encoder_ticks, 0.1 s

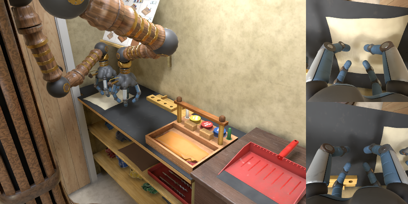R joints -5 63 -102 76 66 -68 36, 523 246 867, -1 9 -100, 62 78 7, 64, tips 0 -42 179, 42 0 179, 0 42 179, -42 0 179. L joints 15 6 14 101 2 -108 -67, 522 451 853, 0 -7 -100, -78 62 -4, 64, tips 0 42 178, 41 0 179, 0 -41 179, -41 0 179. Torso joints 522. Base. Camera -171 -916 1531, 54 71 -46, 78 -63 -5
1994,2762,885,2918,2795,1277,2462,64,0,-42,179,42,0,179,0,42,179,-42,0,179,2215,2115,2211,3194,2074,820,1288,64,0,42,178,41,0,179,0,-41,179,-41,0,179,522,0,0,2048

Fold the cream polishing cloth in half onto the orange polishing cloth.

1995,2762,884,2919,2795,1276,2463,64,0,-42,179,42,0,179,0,42,179,-42,0,179,2215,2115,2210,3196,2075,819,1289,64,0,42,178,42,0,179,0,-42,179,-42,0,179,522,0,44,2049
